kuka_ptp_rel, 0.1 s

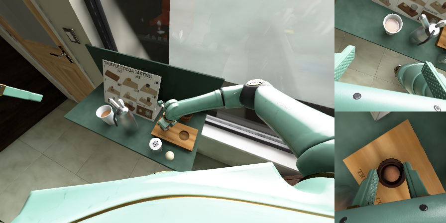R joints 71 18 -111 91 72 -62 -118, 417 -26 65, 19 19 -96, 68 -73 0, 42. L joints -4 82 32 126 -123 109 -22, 367 395 427, 42 -16 -90, -35 -94 1, 110. Torso joints 494. Base. Head -6 55. Camera 97 -7 661, 57 -6 -82, -10 -99 0

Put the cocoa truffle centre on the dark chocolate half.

R: GRIP(42.1)
